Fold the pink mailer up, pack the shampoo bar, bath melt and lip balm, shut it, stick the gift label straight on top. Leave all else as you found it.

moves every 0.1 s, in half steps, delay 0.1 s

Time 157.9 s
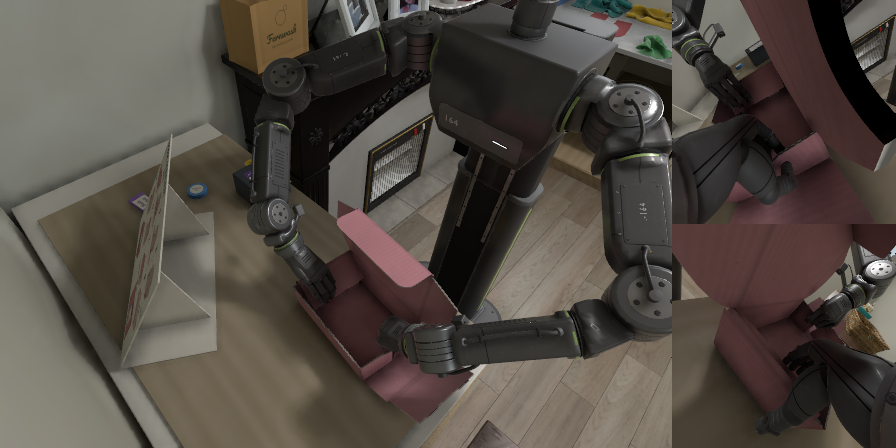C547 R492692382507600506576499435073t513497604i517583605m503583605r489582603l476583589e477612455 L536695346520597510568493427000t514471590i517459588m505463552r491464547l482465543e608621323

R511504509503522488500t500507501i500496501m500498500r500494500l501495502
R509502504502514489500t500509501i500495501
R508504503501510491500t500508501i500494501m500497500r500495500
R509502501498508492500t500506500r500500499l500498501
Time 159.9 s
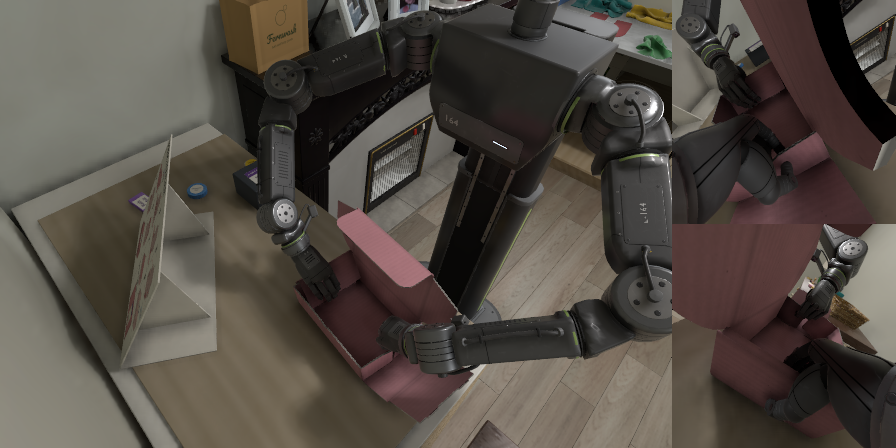C547 R498696384521597508559494420042t513516604i517570605m503572605r489575602l477567592e477615460 L536695346520598510568493427000t514471590i517459589m505463552r491464547l482465543e608622323

R499524513510498507500
R497522515512498508500t500503500
R495520518511498505500l499500500
R494518520511500502500
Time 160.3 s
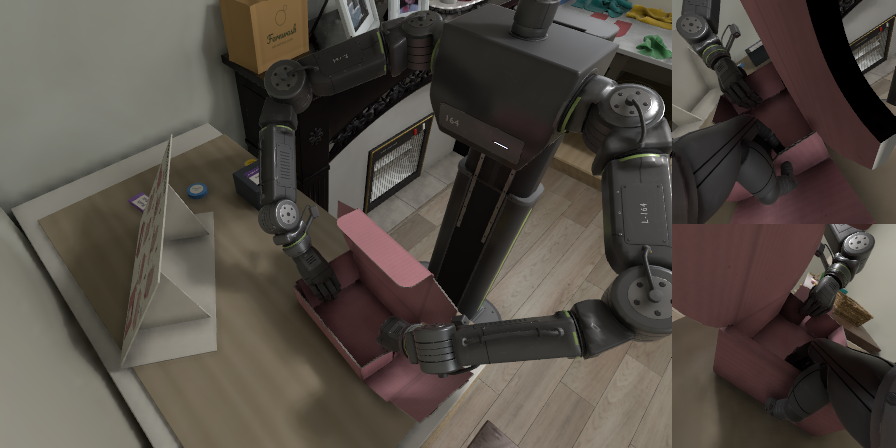C547 R498697385519598510559497420042t513517604i517572605m503573605r489575602l477569592e477615459 L536695346520598510568494427000t514471590i517459588m505462552r491464547l482465543e608622323

Rl500499500
R495518518r500499500
Rr500499500
hold
hold
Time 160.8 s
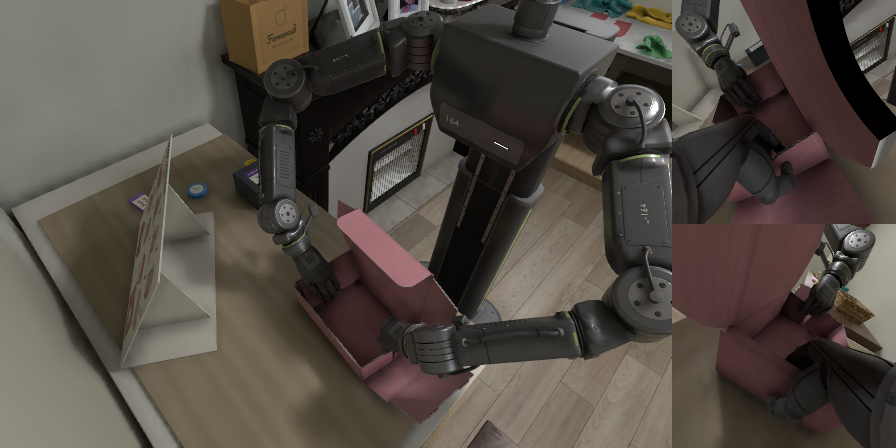C547 R497696385520597511559497419043t513519604i517574605m503575605r489577602l477571591e477614459 L536695346520598510568494427000t514471590i517459588m505462552r491464547l482465543e608622323

R497506508503498502500t500499500l500498501e500492493
R499496502498500503500t500494500i501494500m501494500r500497500l500500501
R498494499497500505500t500488500i501499500m501498500l499507499
R497492501i501498500m501496500r500495500l500502500
R496492500500498504500t500488500i500503500m500501500r500501500l500506499
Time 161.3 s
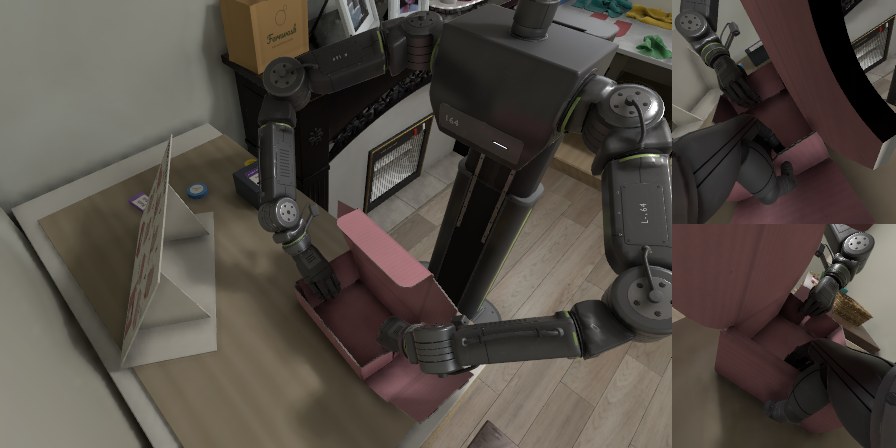C547 R497696385518598509559497419053t513510604i518574605m503576605r489576602l476575591e476613459 L536695346520597510567493427000t514471590i517459588m505462552r491464547l482465543e608621323

R496490500500498504500t500495500i500500501m500498500r500498500l501498501
R496490500498498506500t500492500i500505500m500503500r500504500l500505498
R496490500
R493490496497494508500m500503501r500504500
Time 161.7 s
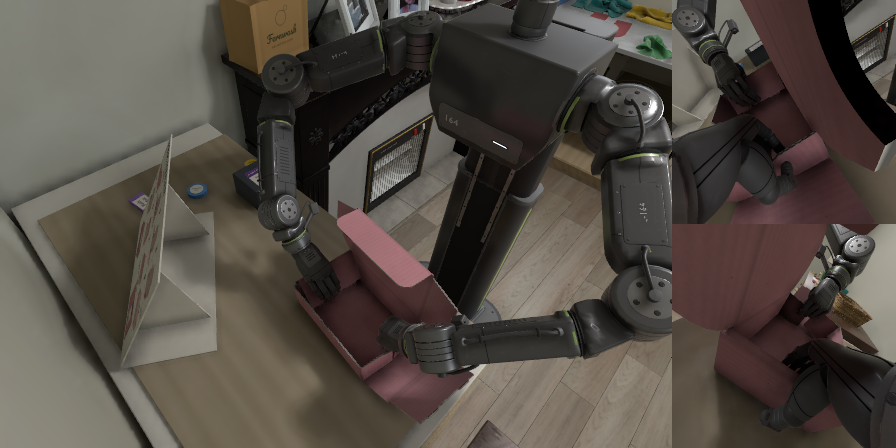C547 R497694385516598509560498420065t513501604i518578605m504579605r489579602l477578590e476611460 L536695346520597510567493427000t514471590i517459588m505462552r491464547l482465543e608621323

R491492492496486509500i500501500r500501500l500501500
R488490485493476515500l500499501
R485490483491466518500
R484488480489462521500l500501500
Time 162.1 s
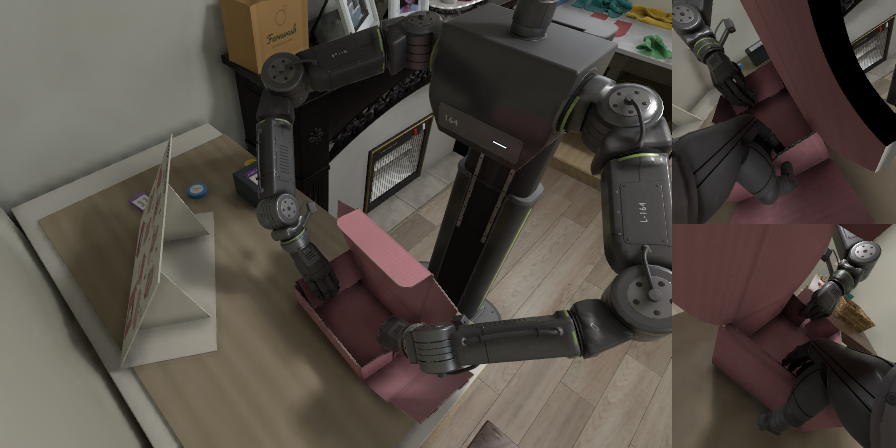C547 R495693383509599507568499427068t513500604i518580605m504581606r489580602l477579590e476610458 L536695346520597510568493427000t514471590i517459588m505462552r491464547l482465543e608621323

R483490479488458523500m500499499e504492472
R483490479488458523500i500499500m500499499e504490472
R483492479486458525500l500501500
R483492479485458524500i499498500
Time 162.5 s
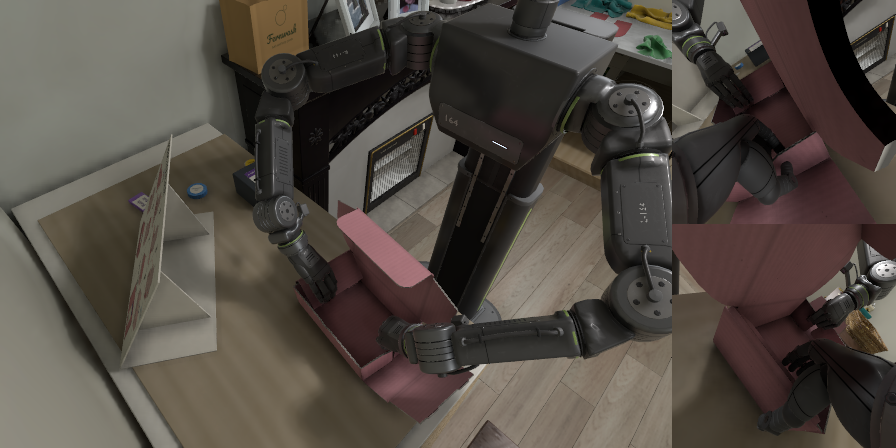C547 R492691380496600501582504443067t513500604i518580605m504579605r489580602l477580590e476609454 L536695346520597510568493427000t514471590i517459588m505462552r491464547l482465543e608622323

R483494479483458522500
R486494481483458520500
R488496482483458520500
R489496484484456518500
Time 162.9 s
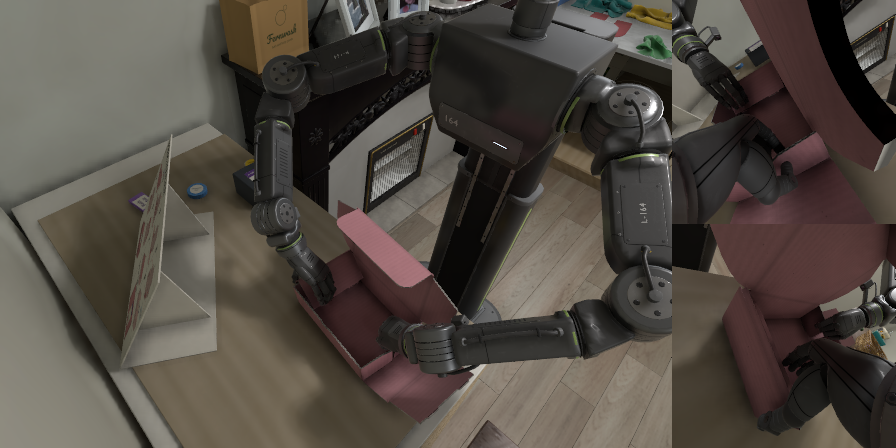C547 R489690377486598490592509462067t513500604i517579605m504579605r489580602l477580590e477610452 L536695346520597510568493427000t514471590i517459588m505462552r491464547l482465543e608622323

R490496482483456515500
R495498485484454514500i501498500e506504483
R500498488485454512500
R507498493486452510500
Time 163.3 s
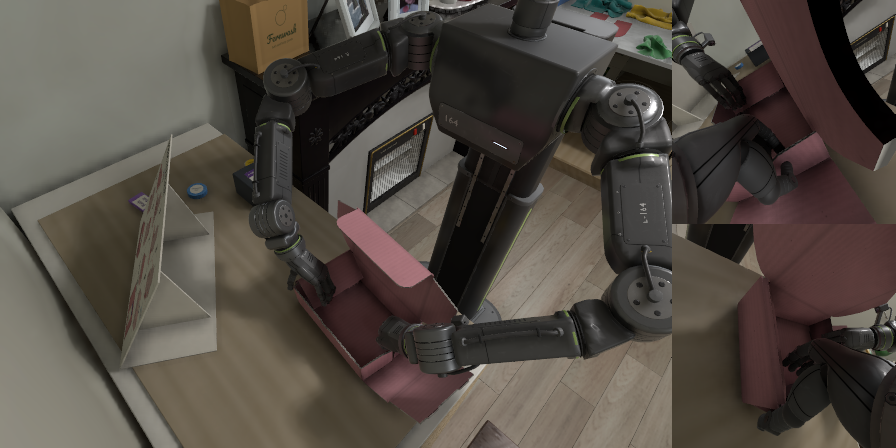C547 R488690374482595476598515487067t513500604i518579605m504579605r489580602l477580590e478610450 L536695346520597510568493427000t514471590i517459588m505462552r491464547l482465543e608621323

R513498499487454508500
R520500506490460505500i500499501
R527500510491470503500t498501501
R522500510i501500501
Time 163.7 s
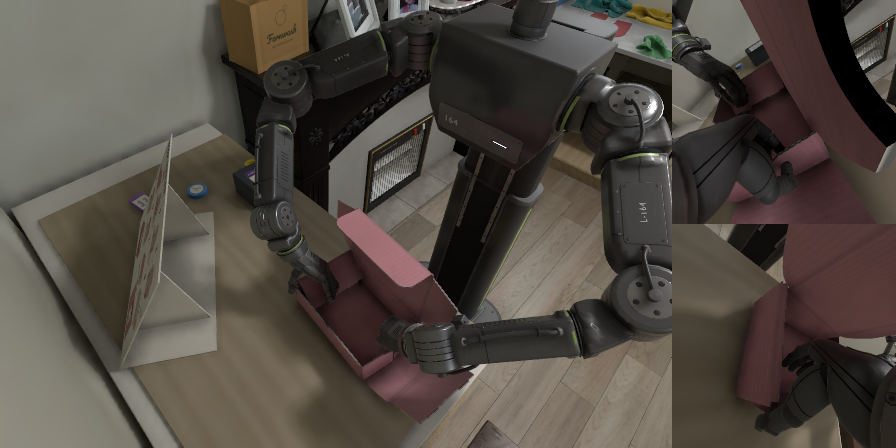C547 R490689374485593468598517505068t514498604i517578606m504579605r489580602l477580590e478611450 L536695346520597510567493427000t514471590i517459588m505462552r491464547l482465543e608621323

Ri501501500
R508500503500496500500t499504501
Rt501507501m500498500r500495500l500497501
Rt501515501i500497500m500496500r500494500l500496502
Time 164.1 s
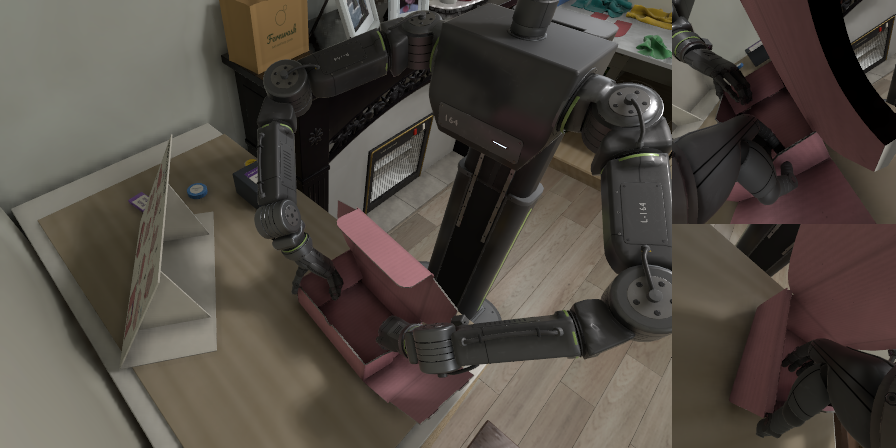C547 R491689375486593466598518508070t511496604i518578606m504579605r489579602l477580590e478611451 L536695346520597510568493427000t514471590i517459588m505462552r491464547l482465543e608621323

Rt502522501i500492500m500495500
hold
Rt502514500m500496500r500497500l500497501
Rt501507500r500495500l500494501
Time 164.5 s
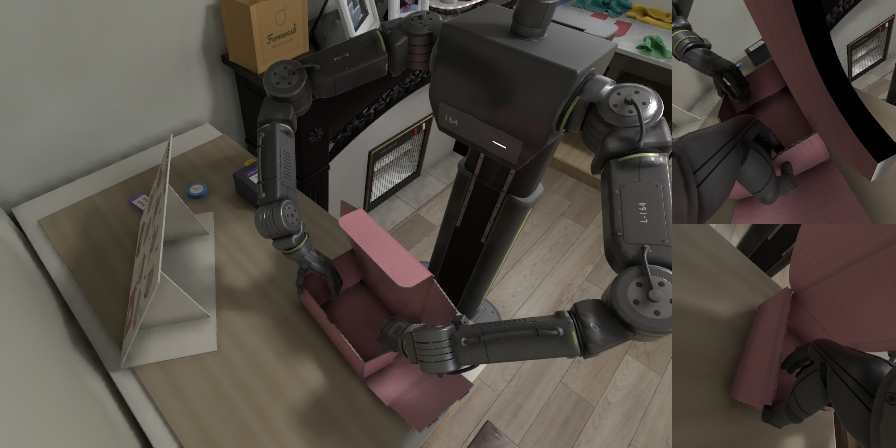C547 R491689375486593466598518509052t512508605i517572606m504574605r489574602l477576591e478611451 L536695346520597510567493426000t514471590i517459589m505462552r491464547l482465543e608621323

Rt501503500i500499500
Rt501500500i500501500l500497500 L504516500502500497500
Rt501499500i500502500m500501500 L504516500508500488500
Rt501499500 L504516500514500478500
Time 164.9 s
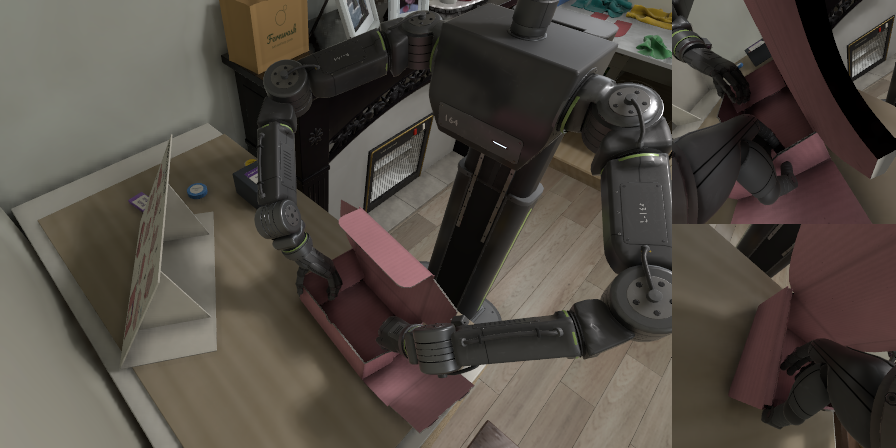C547 R491689375486593466598518509054t512506605i517572606m504572605r489570602l477571592e478611451 L536695346522597511567493426000t514471590i517459589m505462552r491464547l482465543e608622323

Ri501502500 L504516500521500471500
Rt501500500 L504516500523502467500
Ri501502500 L504518500524502466500
Rt501500500 L506518499523500467500
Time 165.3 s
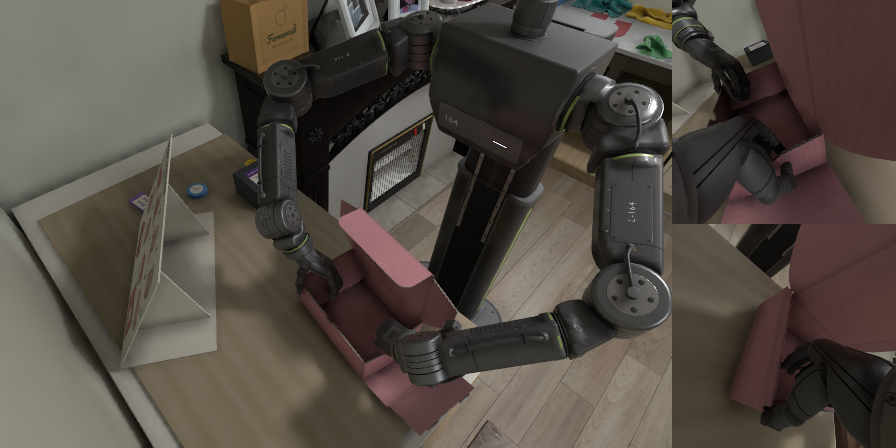C547 R491689375486593466598518509057t512504604i517574606m504573605r489570602l477571592e478611450 L536695346535591520565491425000t514471590i517459589m505462551r492464546l483465542e601623325

Rm500501500 L506518499518500476500
hold
hold
Rt501501500
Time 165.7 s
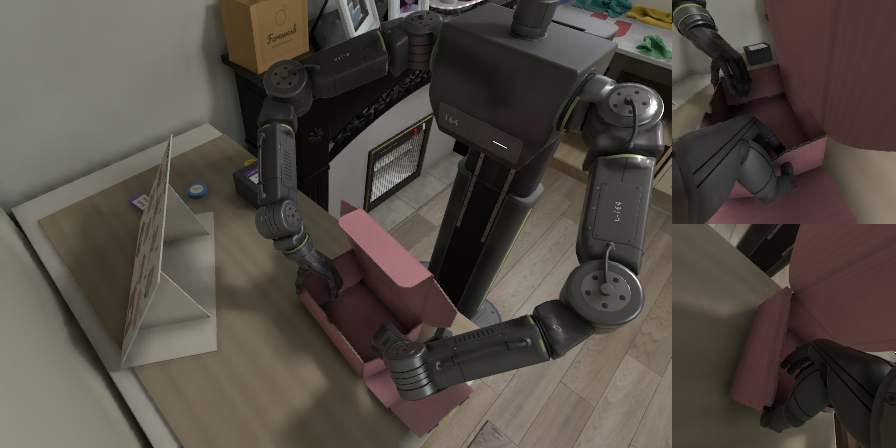C547 R492689375486593466598518509059t511503604i517575606m504574605r489570602l477571592e478611450 L536695346544586526564490424000t514472590i517460589m505462550r491464547l482465543e596625328

hold
hold
hold
Rt501501500r500501500l500501500 L506514502503500495500e487504506
Rt501500500i500501499m500501500r500504500l500504499 L506514502505500492500e480504509
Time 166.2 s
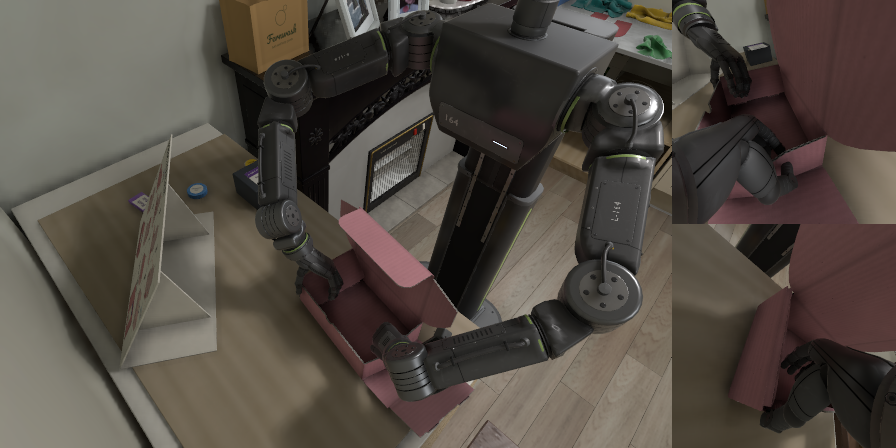C547 R492689375486593466598518509059t511503604i517575606m504574605r489570602l477571592e478611450 L536695346544586526564490424000t514472590i517460589m505462550r491464547l482465543e595625328

R497500501500502500500t501499500i500502499m500503500r500507500l500506499 Le483502508
R493500500501506498500i500502500r500507500l500506499
R488500497504518498500l500504499
R483500496504530498500e497494501
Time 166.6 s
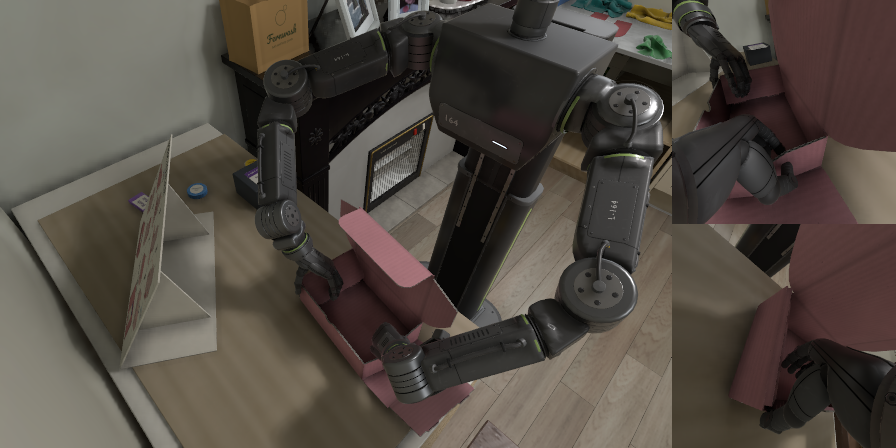C547 R491689375486593467598517507062t512502604i517577605m504576605r489576602l477578591e478611451 L536695346546584527564490424000t514472590i517460589m505462550r491464547l482465542e594624328

R483500496507538497500i501500500
R487500499508540495500i501499500
R492502502509542494500
R493502503512542493500
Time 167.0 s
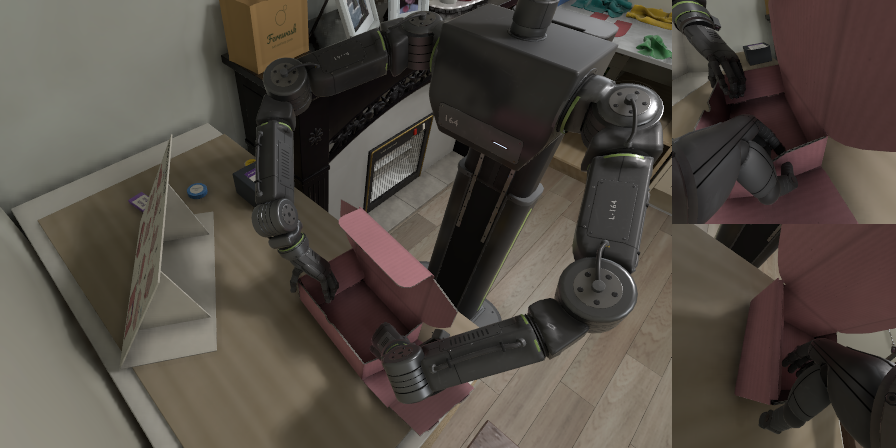C547 R488689374482595473598515489063t512502604i518578605m504577605r489577602l477577591e477610451 L536695346546584527564490424000t514472590i517460589m505462550r491464547l482465542e594624328

R496502507513542492500
R499502509514542490500i500498500
R505504510515540488500e498490503
R508504513516538486500
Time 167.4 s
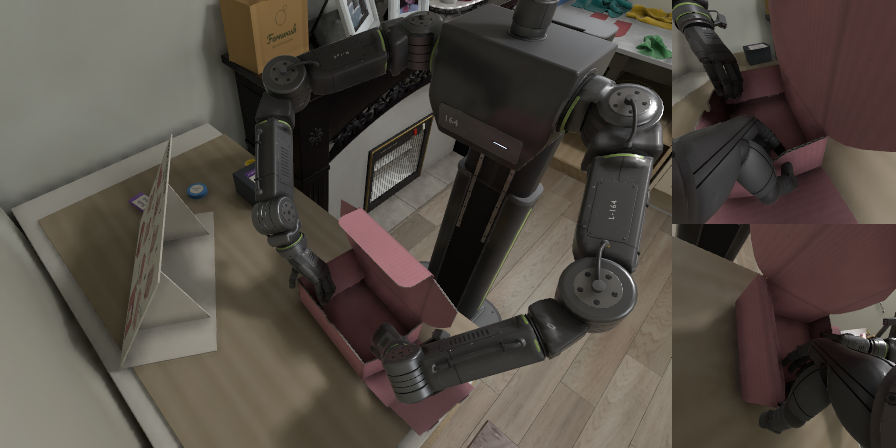C547 R488690376482597483594512468063t512502604i518578605m504577605r489577602l477577591e477609453 L536695346546584527564490424000t514472590i517460589m505462550r491464547l482465542e594624328

R513506513515536484500
R514506516516536482500
R517506518517534478500
R519506519515534476500
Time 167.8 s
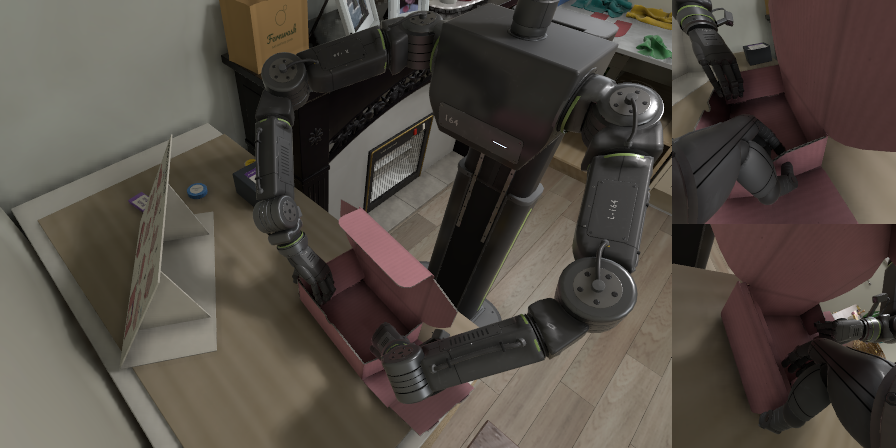C547 R490691378488599495587508451062t512502604i518577605m504577605r489577602l477577591e476609454 L536695346546584527564490424000t514472590i517460589m505462550r491464547l482465542e594624328

R520508520515534474500
R520508520512534474500i500499501
R522508521510534473500
R522508521508532472500e498512525
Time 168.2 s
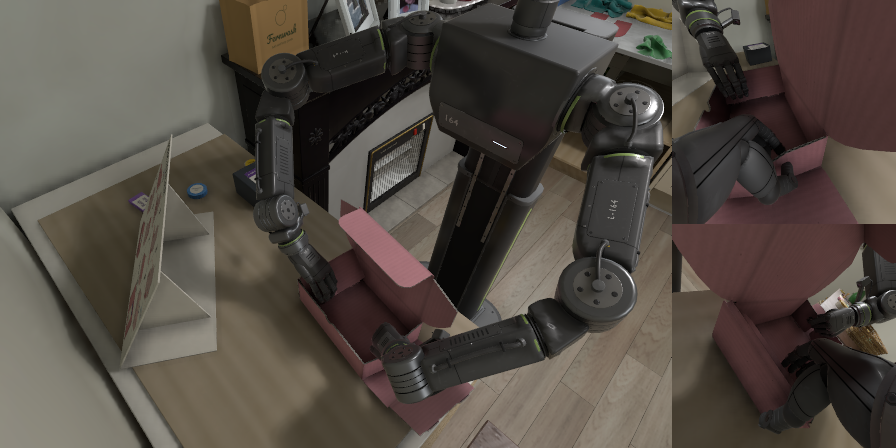C547 R493692381501600503577501436063t512502604i518577605m504577605r489577602l477577591e476611457 L536695346546584527564490424000t514472590i517460589m505462550r491464547l482465542e594624328

R520508520506528476500
R515506517505522482500
R510504511503514488500
R506502506
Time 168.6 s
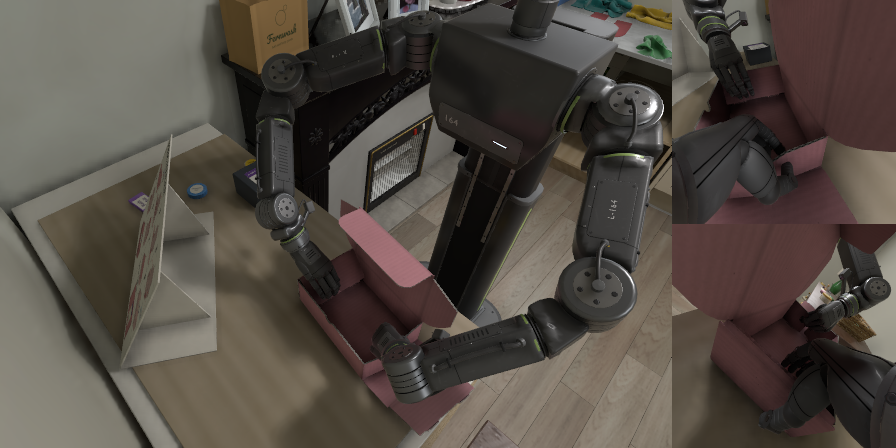C547 R496692385514599505567494426063t512502604i517577606m504577605r489577602l477577591e476612460 L536695346546584527564490424000t514472590i517460589m505462550r491464547l482465542e594624328

hold
Ri501498499
hold
hold
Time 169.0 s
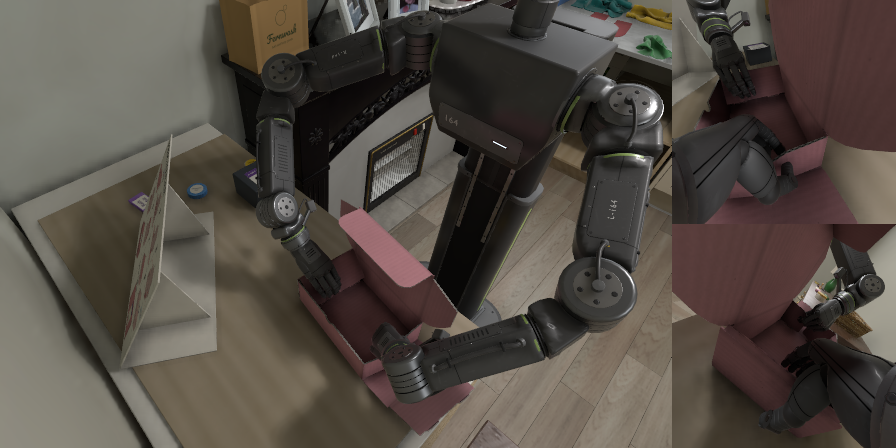C547 R497693385516599505565493424063t512502604i518577605m504577605r489577602l477577591e476612461 L536695346546584527564490424000t514472590i517460589m505462550r491464547l482465542e594624328

R503500499499504497500t500503500i500498500r500497500l500498501
R504502498499506494500t500509501i499496501m500498501r500493500l500495501
R504502498500508493500t501510501i499495501r500494500
R504502498498508492500t500509500i500495500m500497500r500495500l499497500
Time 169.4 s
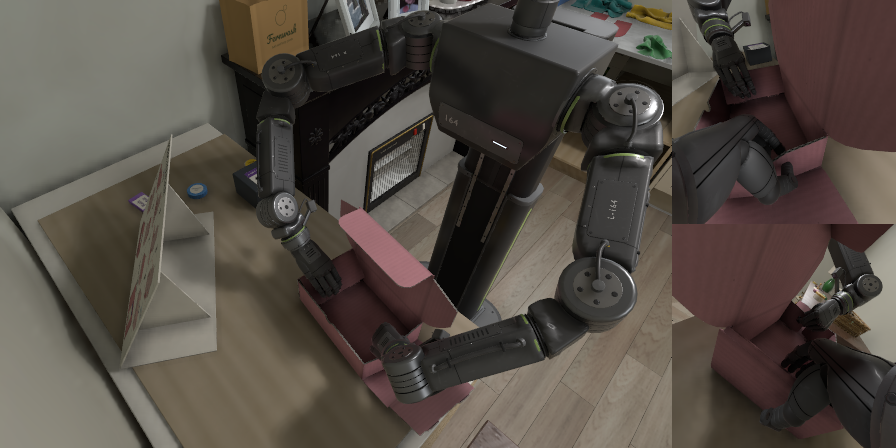C547 R497693385518598504563492423054t513508605i518574606m504576606r489573602l478572592e476613461 L536695346546584527564490424000t514472590i517460589m505462550r491464547l482465542e594624328

R504500498498508492500i500496500m500497500r500499500l499498500
R504500498498510492500t500504500i500495500m500496500r500499500l500497500
R506500499498510492500t500504500i500494500m500495500r500499500l500496500
R506502499498510492500t500504500l500496500
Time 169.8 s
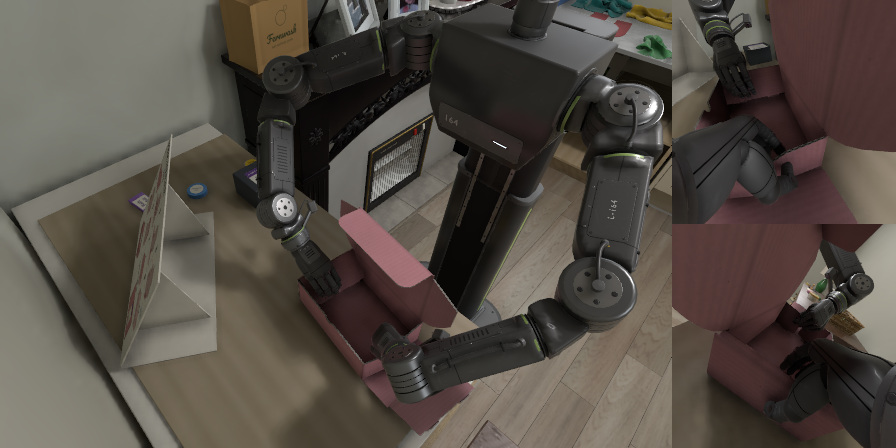C547 R498693384523597503559488420045t513514605i518570606m504573606r489572602l477569592e476614463 L536695346546584527564490424000t514472590i517460589m505462550r491464547l482465542e594624328

R506508502502506497500t500505499i500495499m500496499l500497500
R507514504506504499500t501507499i500495500m500496500r500499500l500497500
R506520506509502504500t502509499i500495500m500496500
R505522508510500507500t502510499i500495500m500496500r500498500l500498500
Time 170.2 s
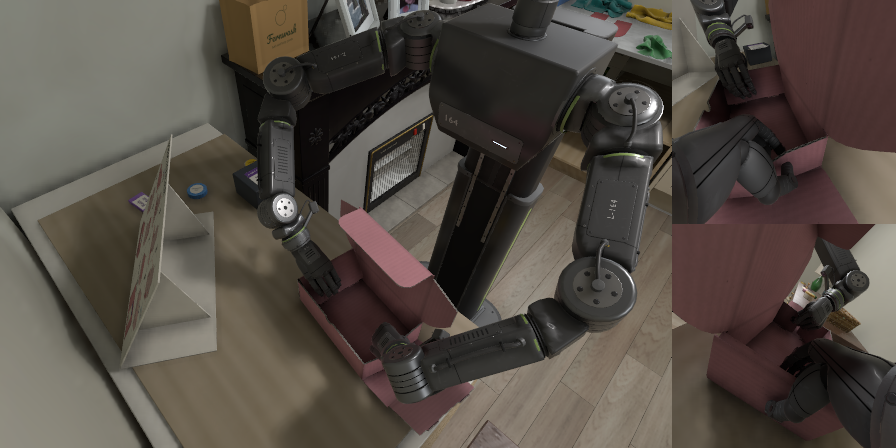C547 R498694385524597504556489418039t512516604i518566605m504569605r489571602l477565592e476615463 L536695346546584527564490424000t514472590i517460589m505462550r491464547l482465542e594624328

R505524508510500507500t502512498i500494499m500496499l500498500
R505522508508500505500t502512497i500493499m500495499r500498500l500497500
R505520508507500504500t501512497i500493499m500495499r500498500l500497500
R503518507507500504500t501513497i500493499m500495499r500498500l500497500
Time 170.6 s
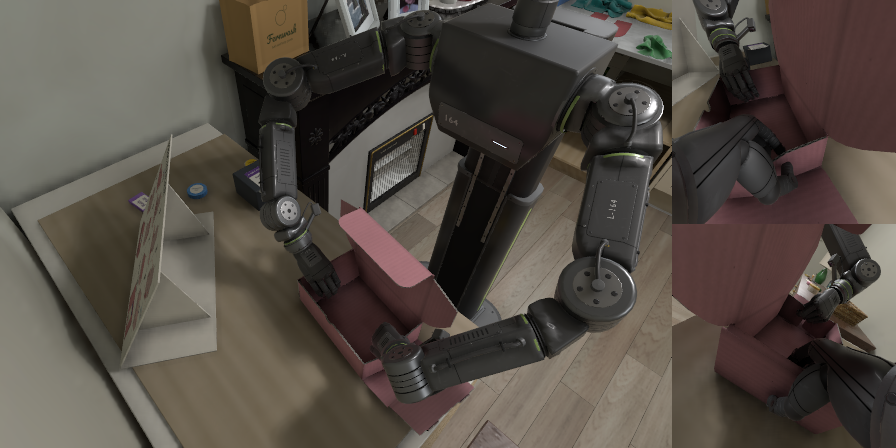C547 R499697387521597508556494418027t513522603i518561605m504563604r489569602l477562592e477615461 L536695346546584527564489424000t514472590i517460589m505462550r491464547l482465542e594624328

R503512507507500504500t501512497i500494499m500496500r500498500l500497500
R501508506508500505500t501513497i500494499m500497500r500498500
R500506507t501513497i500494499m500497500r500497500l500498500
R499504509507500500500t502514497i500493499m500496500l500498500
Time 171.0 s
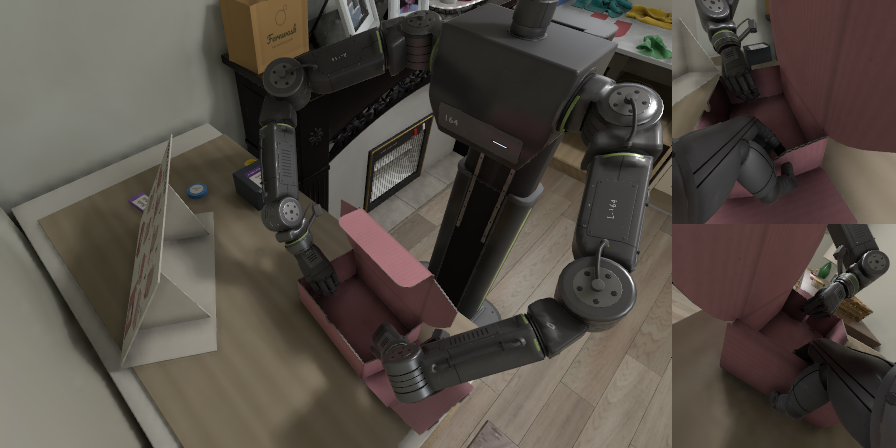C547 R498698388519598511557499418018t513527602i518557604m504559604r489566602l477559592e476614460 L536695346546584527564490424000t514472590i517460589m505462550r491464547l482465542e594624328

Rt502514496i500492499r500497500l500497500
Rt502515495i500491498m500496499r500497500l500497500
Rt502516494i500490497m500495498r500497500l500497500
R502504504t503517494i499489497m500495499r500497499l500497500
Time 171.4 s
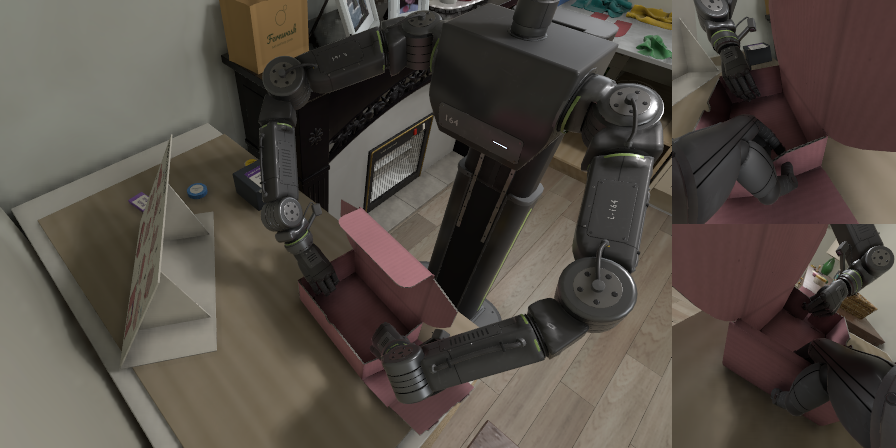C547 R498698388518597514557501418012t512530602i518554604m504555604r489562602l477556592e476613460 L536695346546584527564490424000t514472590i517460589m505462550r491464547l482465542e594624328

Rt503518493i499489497m500495499r500497499
Rt503519492i499489497r500497500l500498500
Rt503521491i500488496m500495498l500498500
Rt504522490i500487496m500494498r500498500
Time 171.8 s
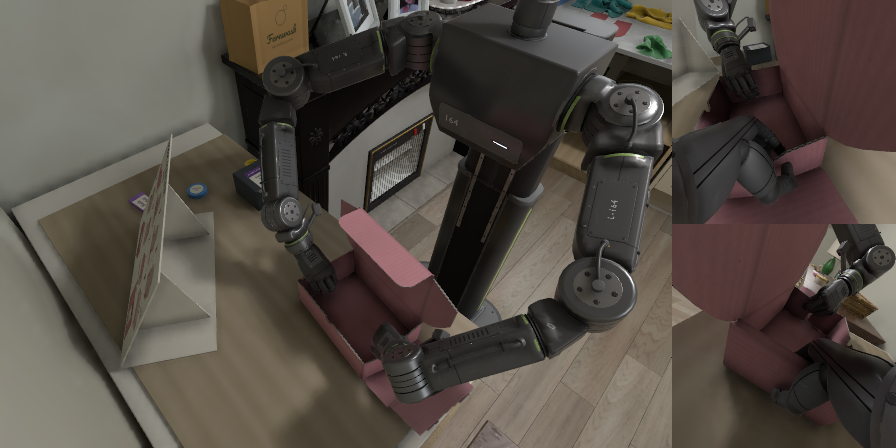C547 R498698388518597514557501418010t512531603i517553604m503554604r489559602l476554592e476613460 L536695346546584527564490424000t514472590i517460589m505462550r491464547l482465542e594624328

Rt504523489i500486495r500497499
Rt504524489r500497499l501499500
hold
Rt504523489r500498500
Rl500499500
